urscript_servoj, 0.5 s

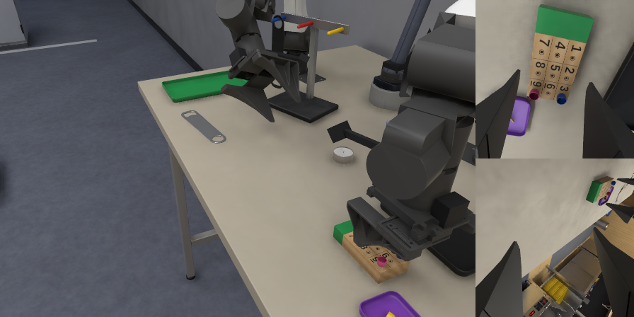R joints 34 13 114 8 58 34, 356 31 90, 20 77 -61, -31 64 70, 75. L joints -14 26 88 66 89 69, 429 349 51, 0 -1 -100, -99 11 0, 67. Camera 792 603 428, -42 -73 -54, -86 51 -3
servoj([0.5912, 0.2272, 1.9917, 0.1429, 1.0191, 0.5978]) # right
rq_move(1) # right
servoj([-0.2487, 0.4589, 1.5370, 1.1453, 1.5592, 1.2110]) # left
rq_move(26) # left

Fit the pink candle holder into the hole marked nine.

servoj([-0.2614, 0.2672, 1.5839, 1.2807, 1.5589, 1.1958]) # left
rq_move(0) # left
